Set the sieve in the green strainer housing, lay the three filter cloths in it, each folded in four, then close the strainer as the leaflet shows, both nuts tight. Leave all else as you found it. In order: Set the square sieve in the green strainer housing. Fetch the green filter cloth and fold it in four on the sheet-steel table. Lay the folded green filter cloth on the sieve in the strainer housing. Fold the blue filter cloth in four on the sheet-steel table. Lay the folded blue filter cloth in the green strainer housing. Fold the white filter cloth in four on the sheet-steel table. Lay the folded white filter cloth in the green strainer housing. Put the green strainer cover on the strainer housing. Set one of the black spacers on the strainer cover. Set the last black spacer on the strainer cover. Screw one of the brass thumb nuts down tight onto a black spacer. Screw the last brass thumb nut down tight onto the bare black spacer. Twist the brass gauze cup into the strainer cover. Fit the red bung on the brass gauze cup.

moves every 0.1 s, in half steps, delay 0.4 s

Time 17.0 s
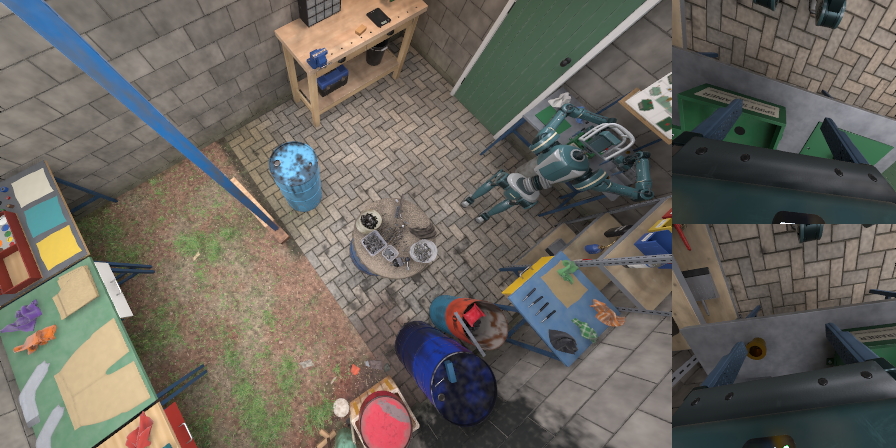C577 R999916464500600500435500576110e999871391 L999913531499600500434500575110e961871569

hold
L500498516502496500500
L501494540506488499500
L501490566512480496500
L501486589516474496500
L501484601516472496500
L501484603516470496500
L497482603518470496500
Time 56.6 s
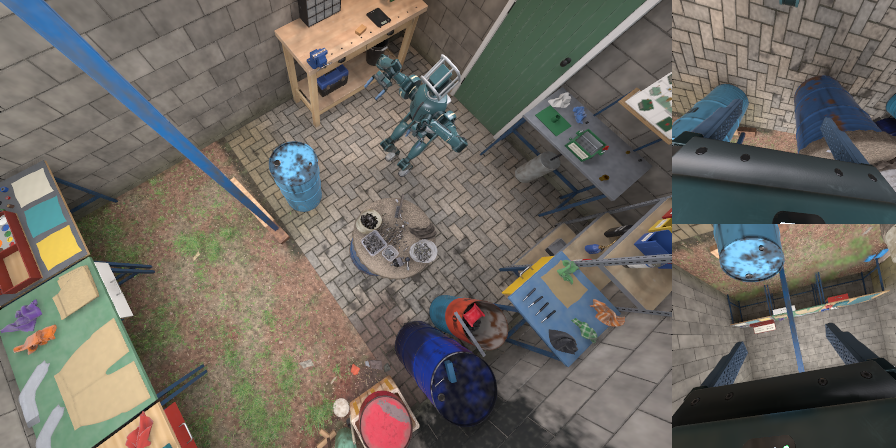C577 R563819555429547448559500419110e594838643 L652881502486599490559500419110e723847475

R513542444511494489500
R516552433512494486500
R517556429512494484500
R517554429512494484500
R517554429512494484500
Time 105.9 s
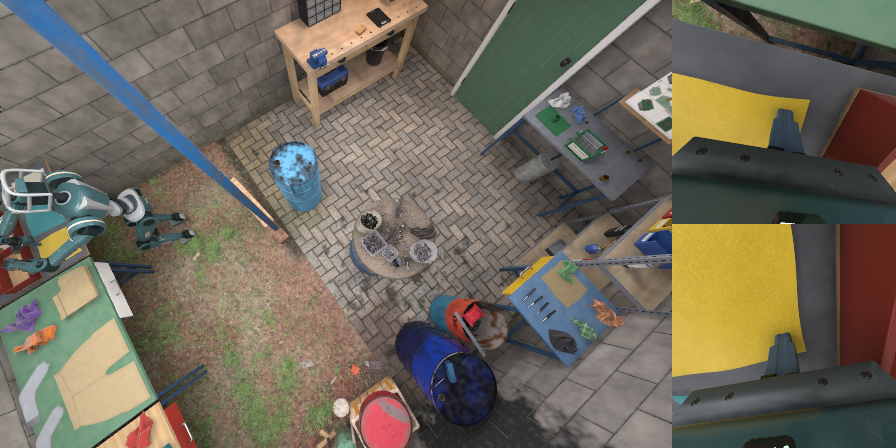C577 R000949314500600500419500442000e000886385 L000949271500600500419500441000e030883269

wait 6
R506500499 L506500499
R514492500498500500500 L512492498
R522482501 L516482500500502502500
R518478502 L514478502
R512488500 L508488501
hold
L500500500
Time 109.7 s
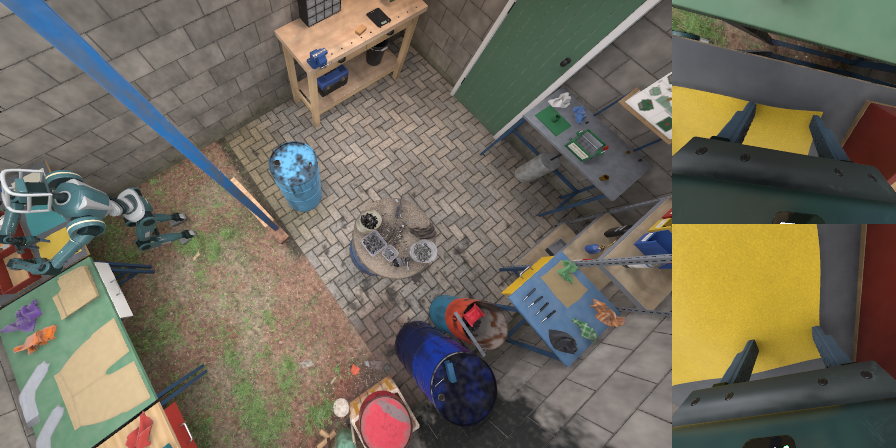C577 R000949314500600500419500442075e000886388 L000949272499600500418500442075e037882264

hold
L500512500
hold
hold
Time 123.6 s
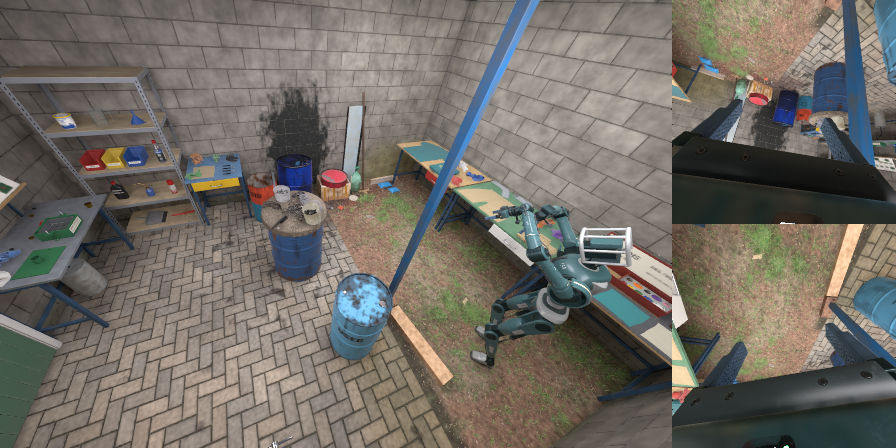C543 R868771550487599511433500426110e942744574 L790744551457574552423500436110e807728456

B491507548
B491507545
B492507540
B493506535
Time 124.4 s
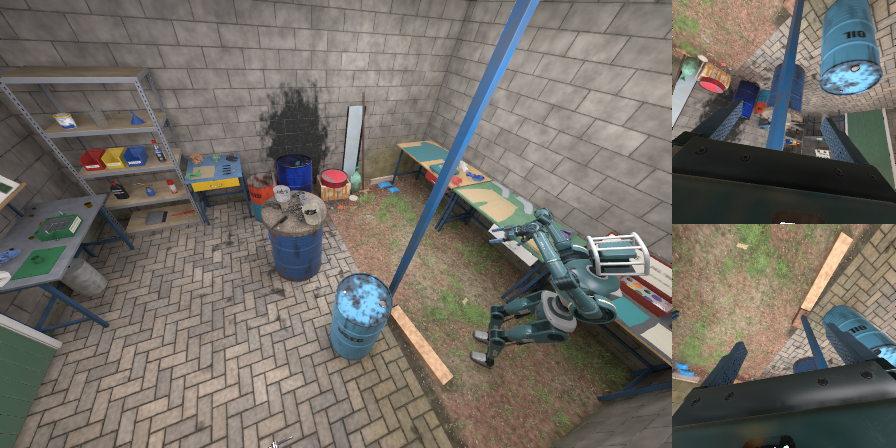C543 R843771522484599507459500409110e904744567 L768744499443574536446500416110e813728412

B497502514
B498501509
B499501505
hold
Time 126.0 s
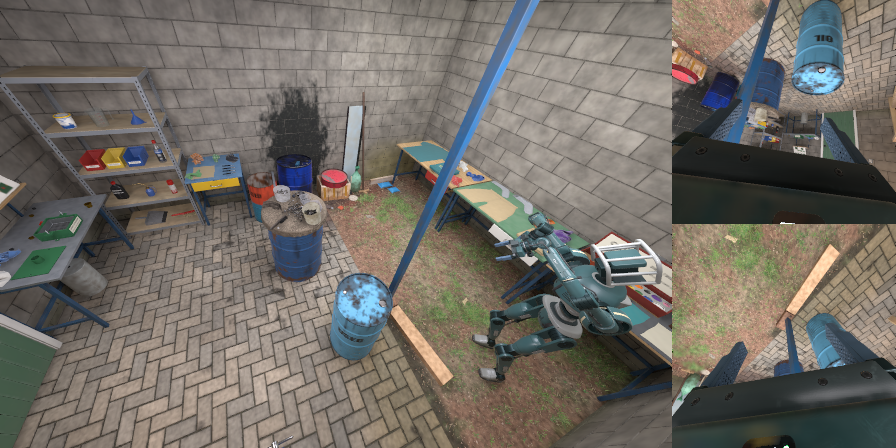C543 R829771499483598504472499404110e883744552 L759744466439574527459500409110e816728386

B503531514
B503533515
B504535516
B504536517
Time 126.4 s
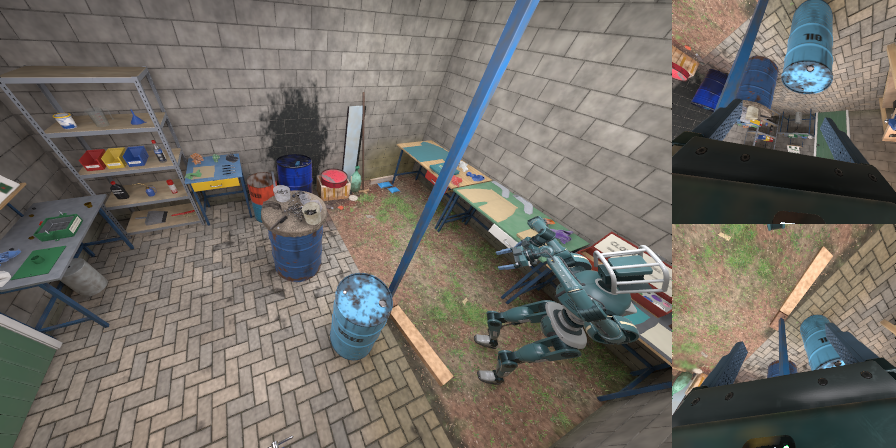C543 R822771485483599504476499403110e874744541 L753744450438574525462500407110e814728372

B504537517
B504537517
B504538517
B504538518
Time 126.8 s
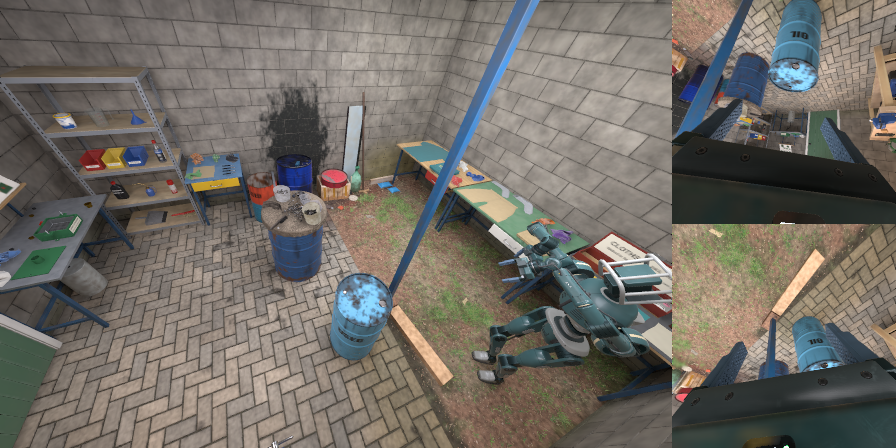C543 R814771467483598503480499402110e864744525 L746744428437574522467500406110e811728354

B504539518
B504539518
B504539517
B503538517
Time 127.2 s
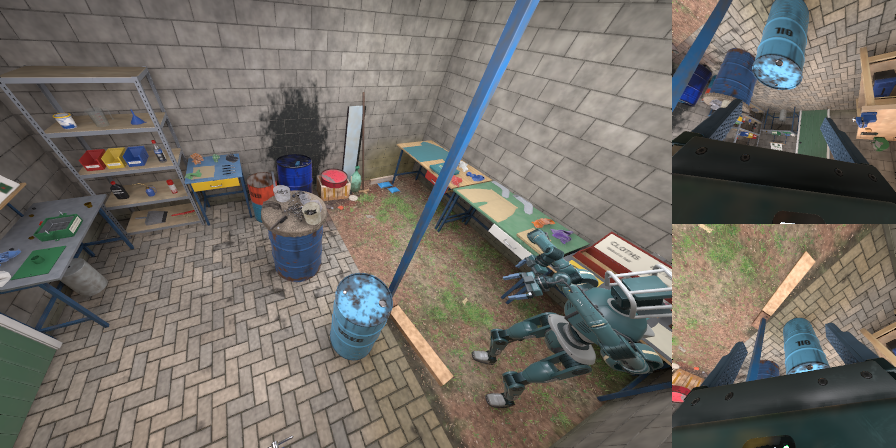C543 R805771446483599502486499401110e852744507 L740744404436574519472500404110e808728333

B503538517
B504537517
B504535517
B504534516
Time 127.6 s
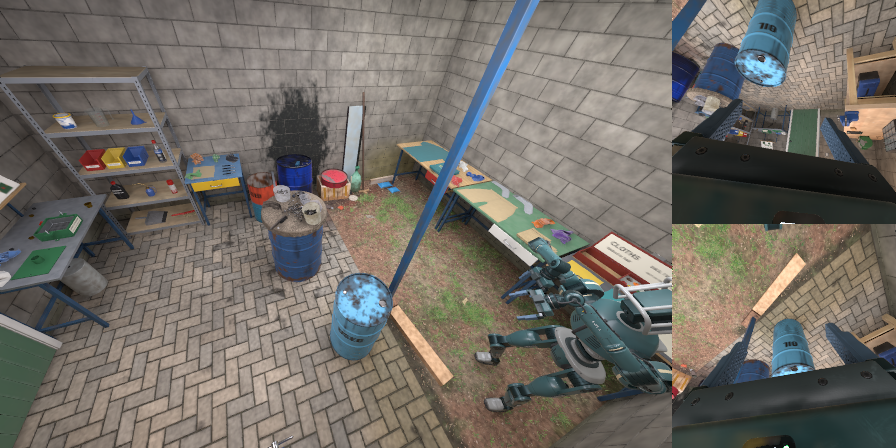C543 R799771427483599501490500400110e841744488 L736744381435574516476500403110e807728312

B504533515
B503532514
B503530514
B503528513
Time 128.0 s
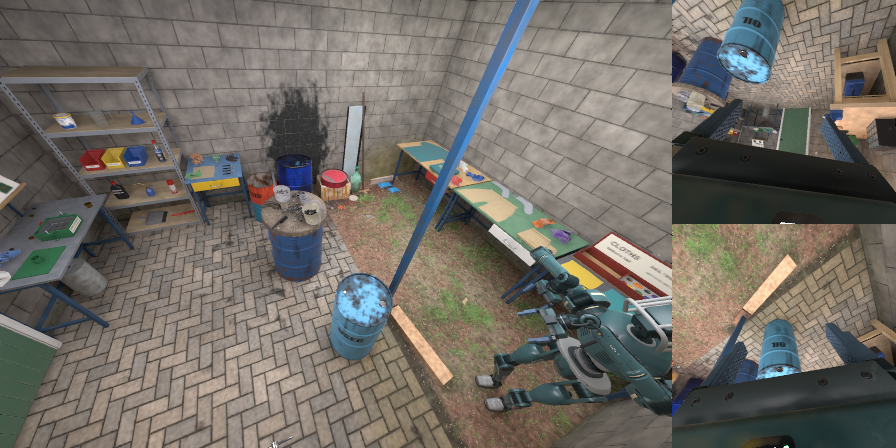C543 R792771403483599500496500400110e832744469 L732744354434574512482500402110e808728291

B503526512
B502524511
B502522510
B502519508
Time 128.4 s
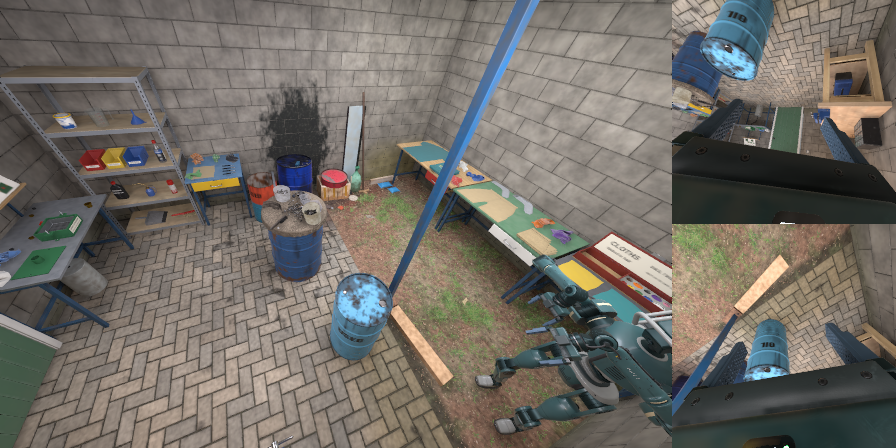C543 R788771385483598499501500400110e825744452 L730744333433574509487500401110e809728273

B502516507
B502514507
B502512506
B501509504
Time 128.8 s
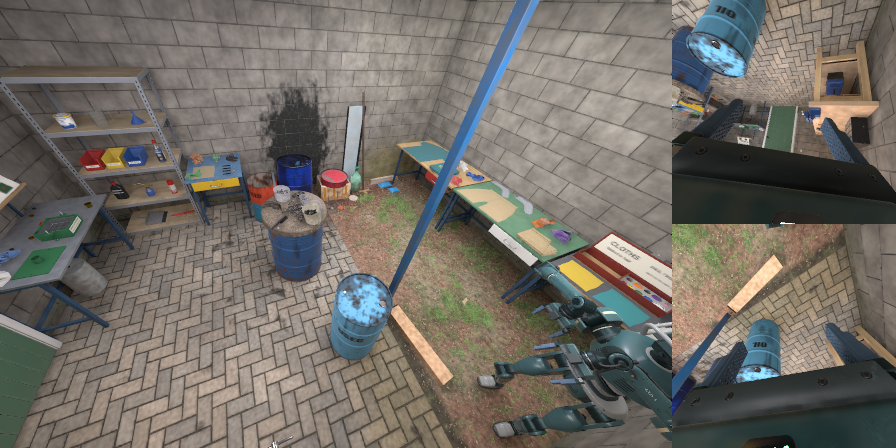C543 R786771372483598499504500400110e820744439 L729744317433574507490500401110e810728260

B500506502
hold
hold
hold
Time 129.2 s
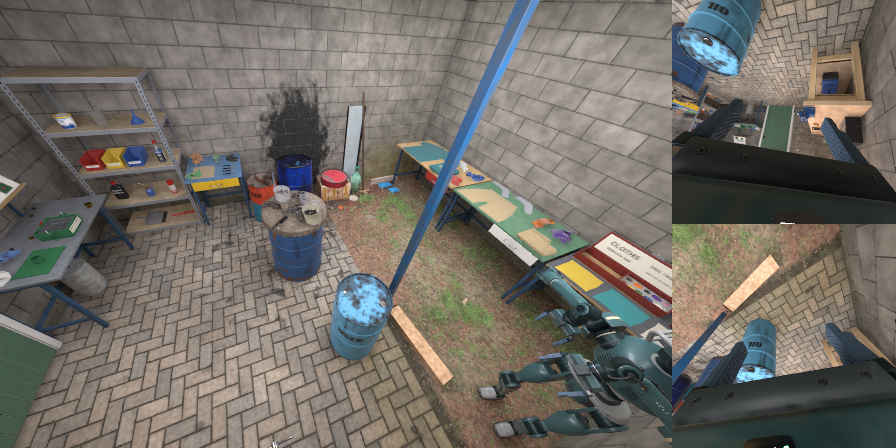C543 R784771364483599499506500400110e817744431 L729744308433574505492500400110e811728252

hold
hold
hold
B504501500
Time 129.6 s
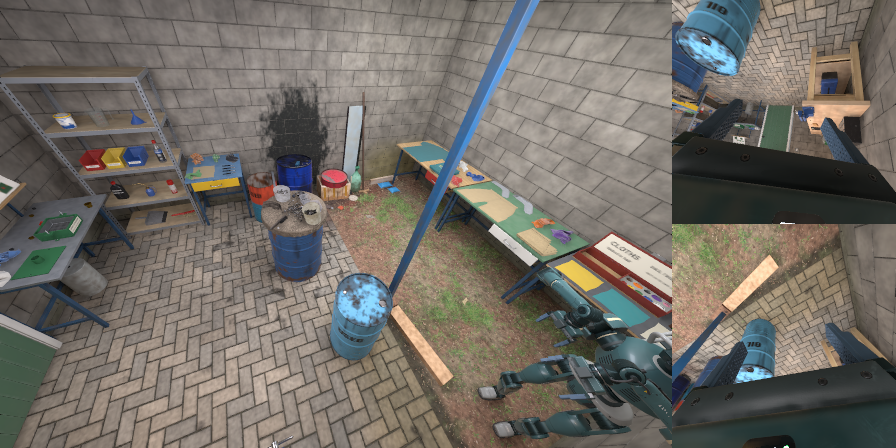C543 R784771363483598498506499400110e817744429 L729744307433574505492500400110e811728250

B511504500
B519506500
B527509500
B534511499
B541513499
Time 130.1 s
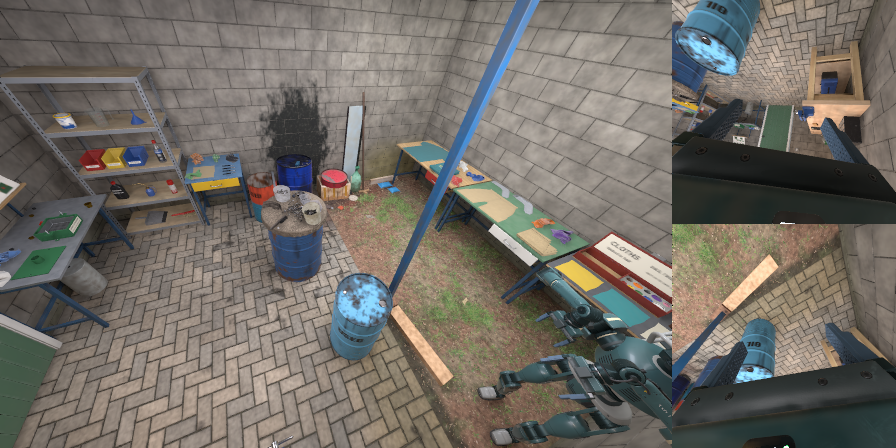C543 R784771363483598498506499400110e816744429 L729743307433574505492500400110e810728250

B546515500
B551517500
B556518499
B560519499
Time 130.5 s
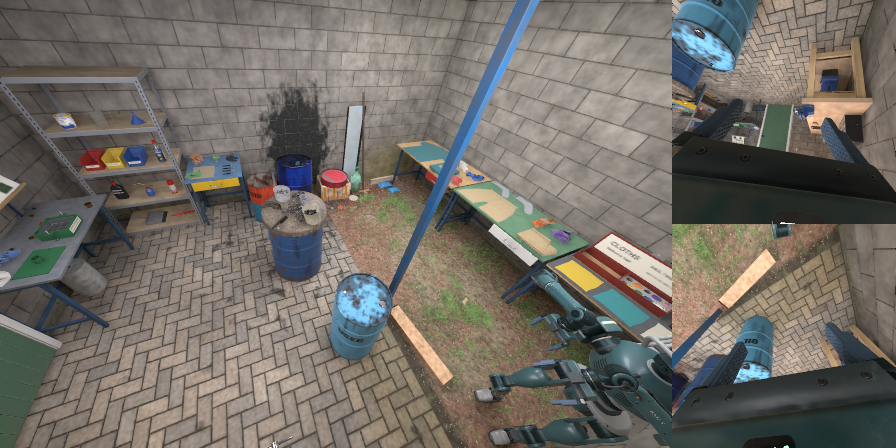C543 R773771358483598498506499400110e805744425 L718744303433574505492500400110e799728245

B563520499
B564521499
B565522499
B565522500
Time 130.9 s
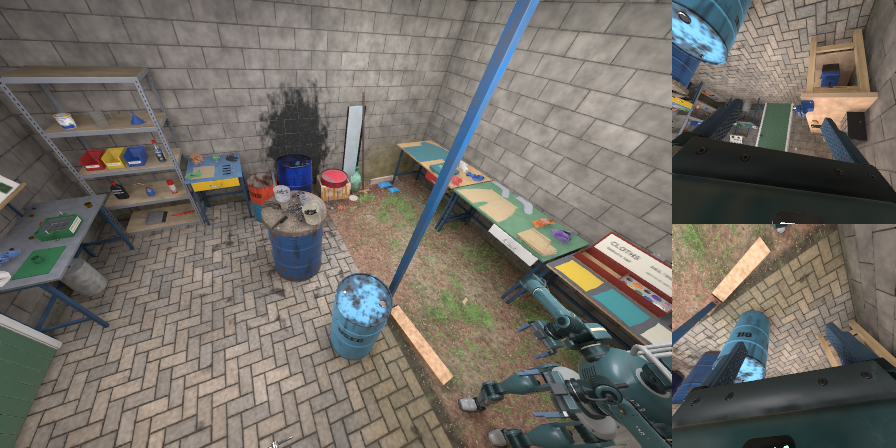C543 R748771349483598498506499400110e783744416 L692744294433574505492500400110e777728237

B564521500
B563520499
B560519499
B556518499
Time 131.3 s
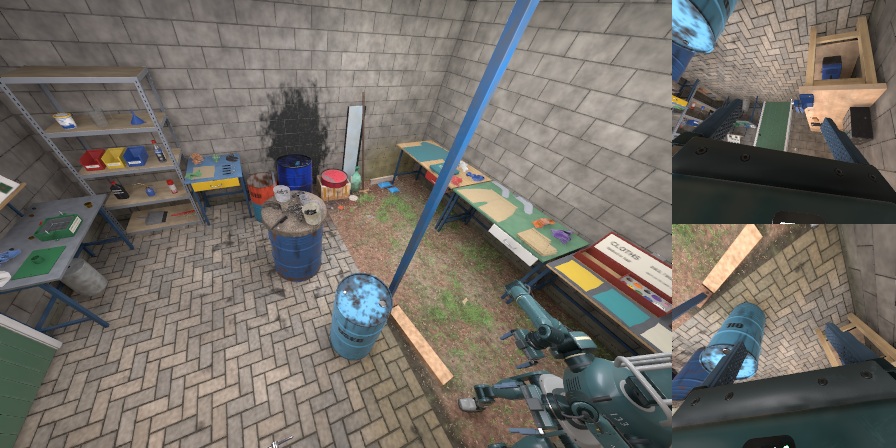C543 R719771338483598498506499400110e756744406 L664744283433574506491500400110e749728226

B552517500
B547515500
B541513499
B534511499
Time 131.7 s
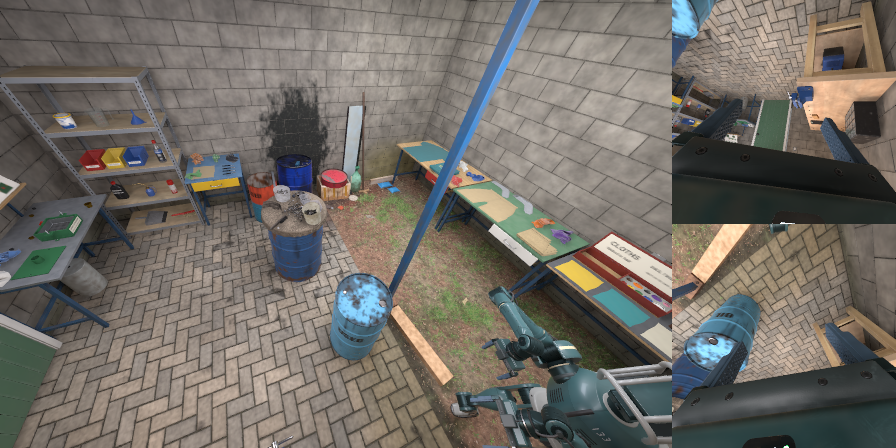C543 R692771328483599499505499400110e728744395 L636744273433574506491500400110e721728216

B527509500
B520507500
B512504500
B505502500
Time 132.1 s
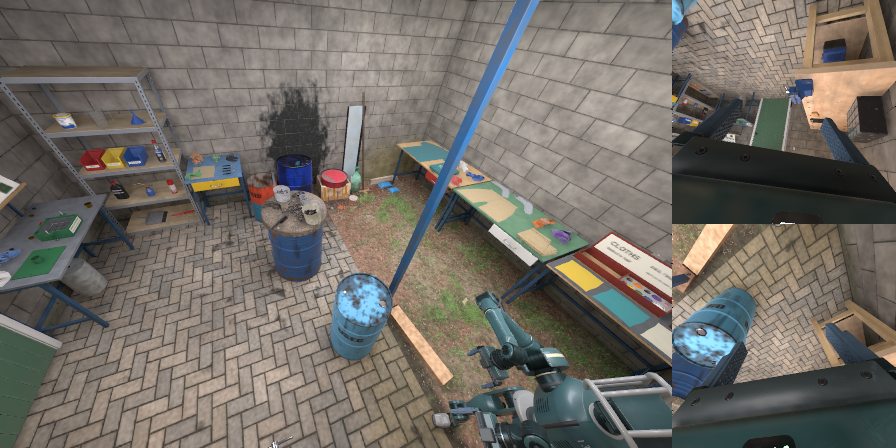C543 R672771320483599499505500400110e707744387 L616744265433574506491500400110e700728208

B506500499
B516500496
B529500493
B540501491
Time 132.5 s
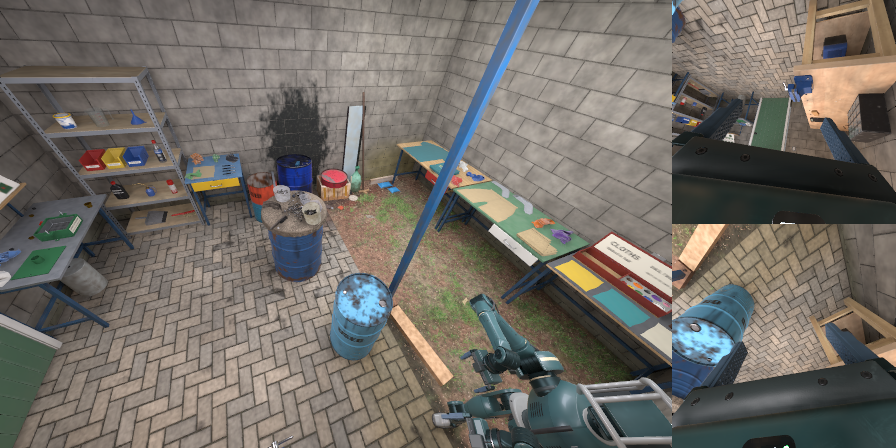C543 R665771317483599499505500400110e698744384 L609744262433574506491500400110e691728204

B548501489
B555501487
B560501486
B563501486
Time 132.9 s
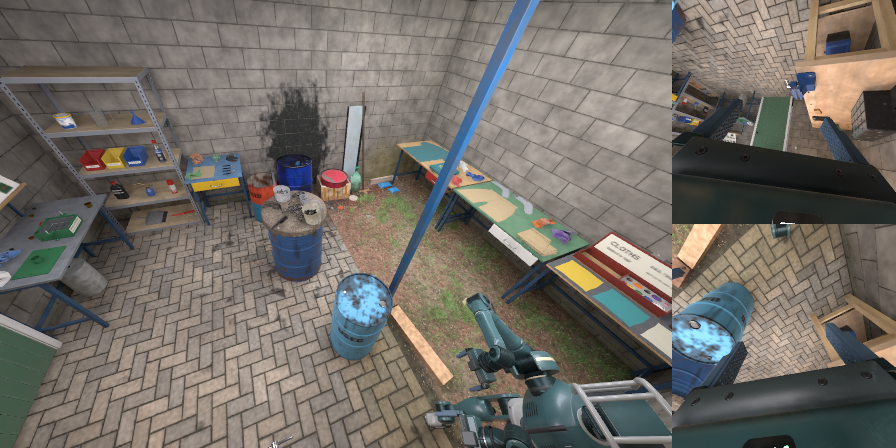C543 R660770318482598499504499400110e693744384 L604743264433574507490500401110e683728205

B564501486
B562501485
B557501486
B551500488
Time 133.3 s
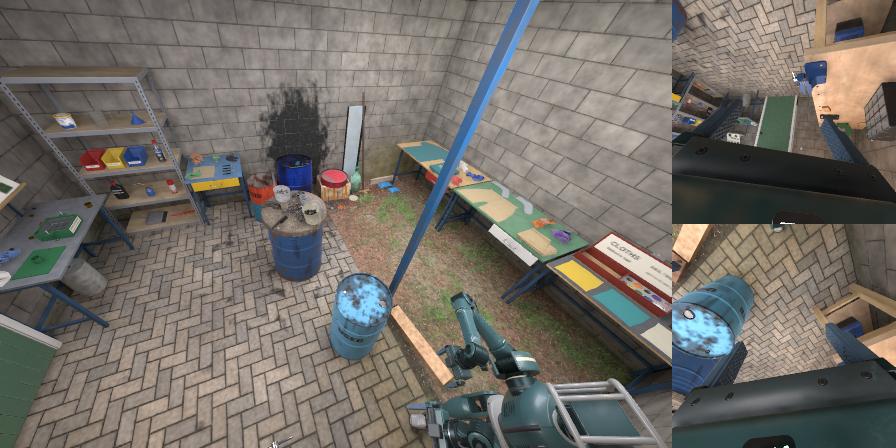C543 R634771321483598499500499400110e673744385 L575744269434574509486500401110e657728206

B543500490
B533501492
B523501495
B511500498
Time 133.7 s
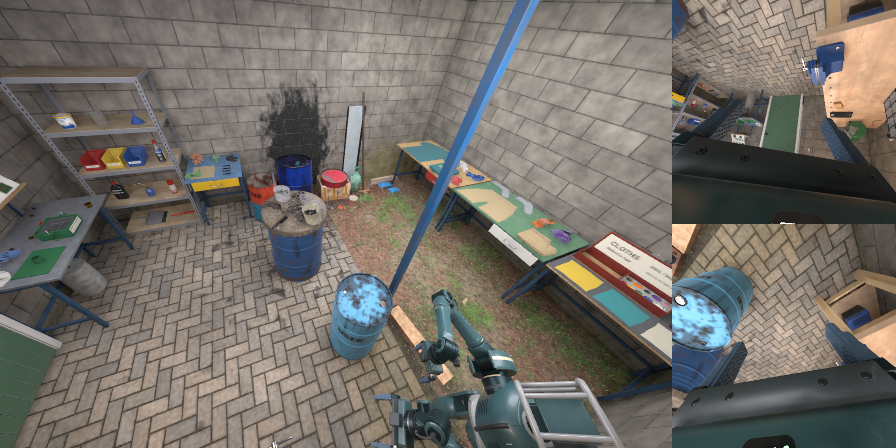C543 R609771325483599500495499400110e651744388 L548744276434574512481500402110e626728210

B505499498
B509499495
B520497490
B531496485
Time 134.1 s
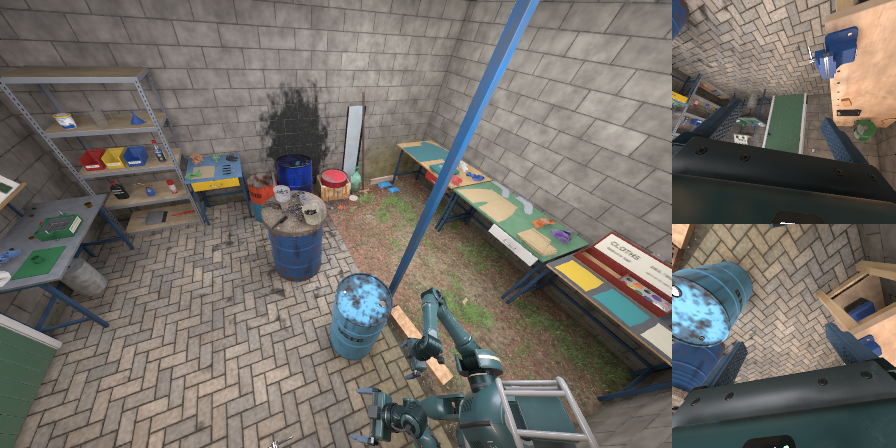C543 R596771328483599501493499400110e638744389 L534744280435574514479500402110e609728212

B540494481
B548493477
B554491474
B559490472
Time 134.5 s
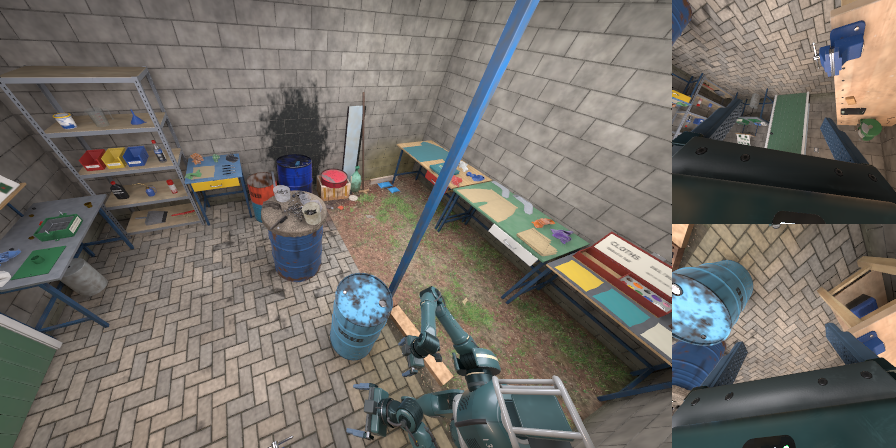C543 R593770331482598501491500400110e635744391 L530743284434574515477500403110e603728214

B562490470
B564490469
B565489468
B564489468
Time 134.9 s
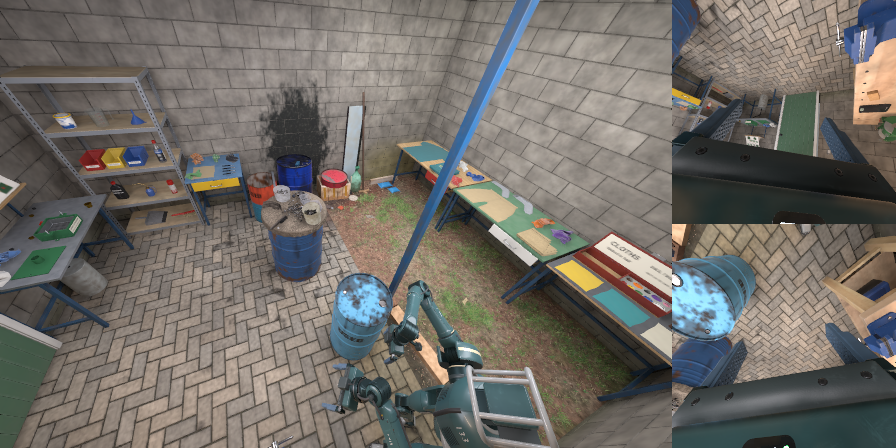C543 R575771343483598502484500401110e623744400 L509744301436574520470500405110e579728225

B561490470
B557491473
B552492475
B545493478
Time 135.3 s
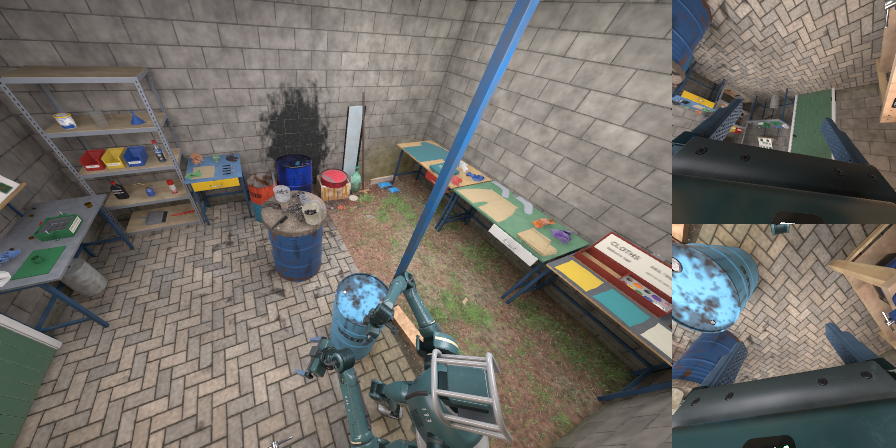C543 R554771361483598504474499403110e608744413 L484744326438574526461500408110e547728243

B537494481
B528496486
B518497491
B509499496
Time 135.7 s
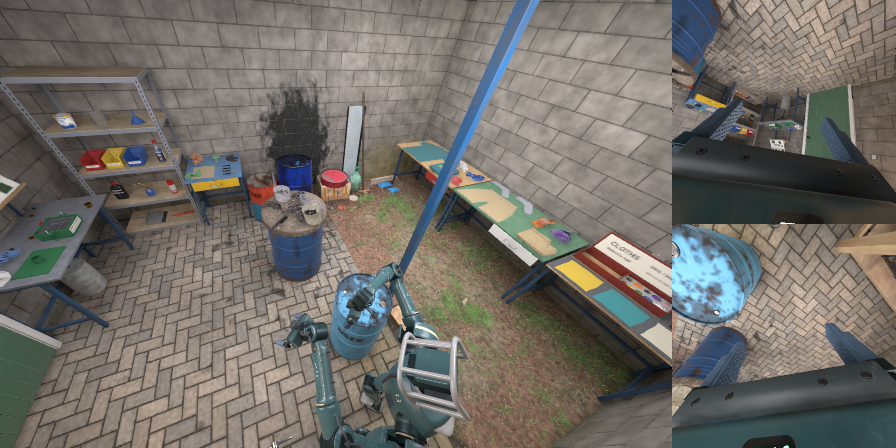C543 R537771379484599505466499406110e595744426 L464744350441574531453500412110e520728262

hold
hold
hold
hold
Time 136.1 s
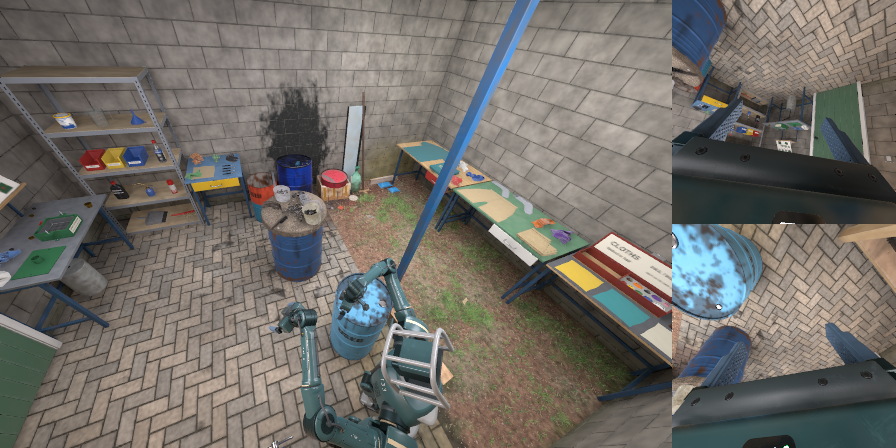C543 R530771387484599506463499407110e589744433 L456744361442574533450500414110e506728273

hold
hold
hold
hold
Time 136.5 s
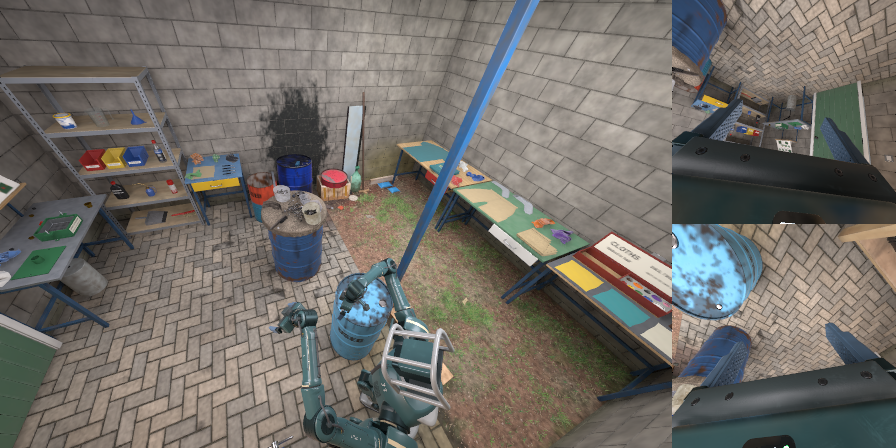C543 R531771387484598506463499407110e588744433 L457744360442574533450500414110e506728273

B503500500
B509500500
B515500500
B520500500
B526500500
B531500500
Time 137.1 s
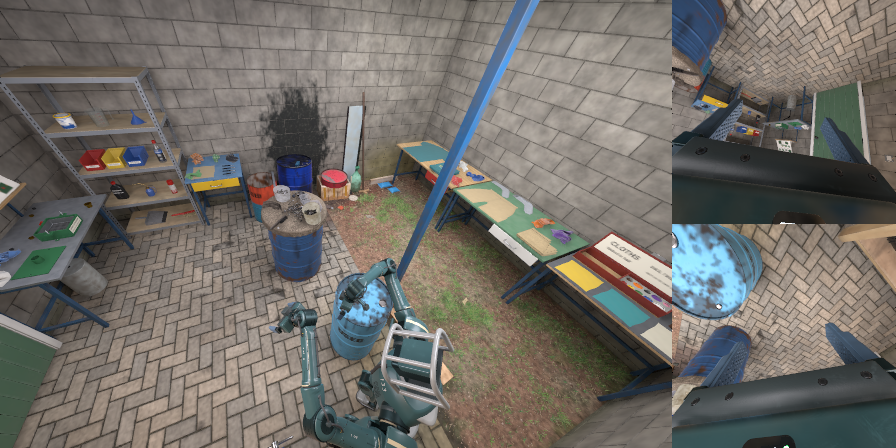C543 R530771387484598506463499407110e588744433 L457744361442574534450500414110e505728274

B535500500
B540500501
B544500501
B549499500
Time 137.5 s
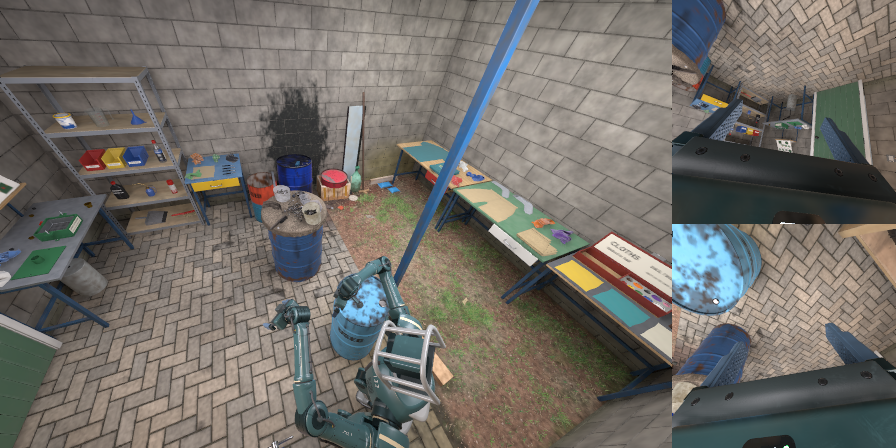C543 R522771390484598506463499407110e580744436 L449744364442574534450500414110e497728277

B553499500
B556500500
B559500501
B563500501
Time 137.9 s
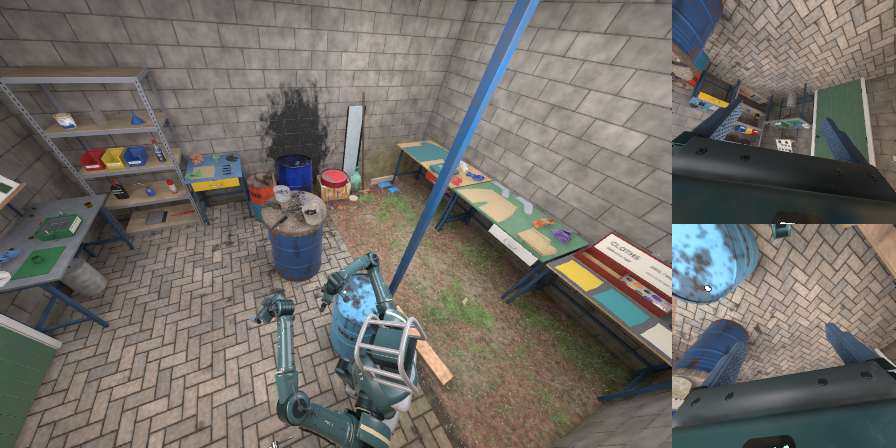C543 R506771397484598506463499407110e563744443 L432744370442574533450500413110e481728283

B566500500
B567500500
B569500501
B570499501
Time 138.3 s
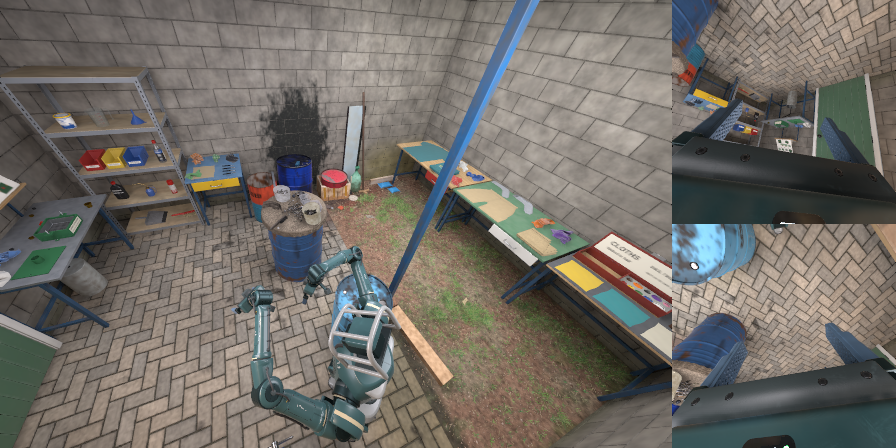C543 R483771406484598506463499407110e540744452 L409744380442574533450500413110e458728293

B571499500
B572500500
B572500500
B572500501
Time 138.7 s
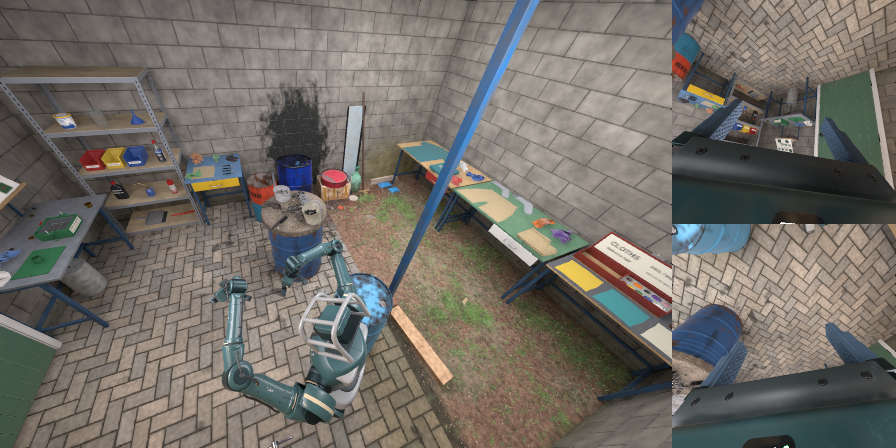C543 R455771417484598506463499407110e512744464 L381744391442574533450500413110e430728304

B572500501
B570500500
B568499500
B567499501
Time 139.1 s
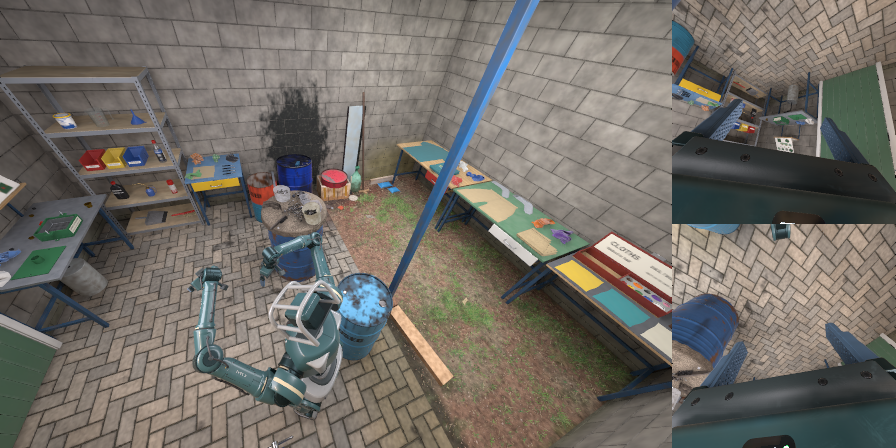C543 R425771429484598506463499407110e482744476 L351744403442574533450500413110e401728316

B564500501
B562500500
B559500500
B555500500
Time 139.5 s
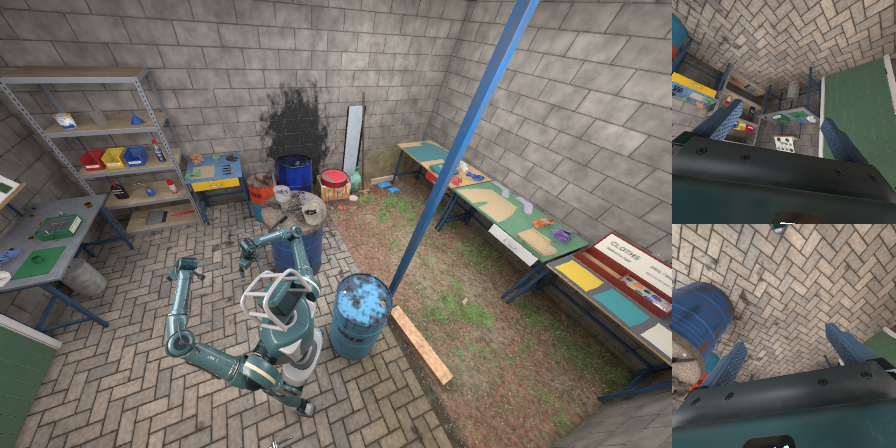C543 R399771440484599506463499407110e453744488 L325744413442574533450500413110e371728328

B551500500
B547500501
B542500501
B538499500
